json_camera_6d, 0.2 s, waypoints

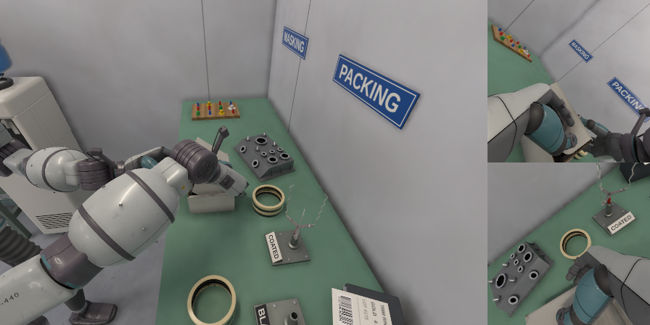R -47 39 746, -13 -11 99, 70 69 17, 61, tips 21 18 153, 30 98 155, 6 99 155. L -191 21 692, 93 32 -17, -34 58 -74, 13, tips 22 -41 154, 30 -75 155, 6 -73 154. Base. Camera 1400, 2 -78 -62
{"right": {"position": [-0.047, 0.039, 0.746], "rotation": [0.702, -0.712, 0.019, 0.700, 0.694, 0.169], "gripper": 0.061, "thumb": [0.021, 0.018, 0.153], "index": [0.030, 0.098, 0.155], "middle": [0.006, 0.099, 0.155]}, "left": {"position": [-0.191, 0.021, 0.692], "rotation": [0.140, -0.747, -0.649, -0.338, 0.580, -0.741], "gripper": 0.013, "thumb": [0.022, -0.041, 0.154], "index": [0.030, -0.075, 0.155], "middle": [0.006, -0.073, 0.154]}, "base": [0.000, 0.000, 0.000]}

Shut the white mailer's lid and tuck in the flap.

{"right": {"position": [-0.051, 0.042, 0.749], "rotation": [0.636, -0.772, 0.007, 0.765, 0.632, 0.122], "gripper": 0.060, "thumb": [0.021, 0.019, 0.153], "index": [0.030, 0.098, 0.155], "middle": [0.006, 0.097, 0.154]}, "left": {"position": [-0.185, 0.036, 0.703], "rotation": [0.142, -0.748, -0.648, -0.339, 0.579, -0.742], "gripper": 0.015, "thumb": [0.022, -0.041, 0.154], "index": [0.030, -0.075, 0.154], "middle": [0.006, -0.078, 0.155]}, "base": [0.000, 0.000, 0.000]}
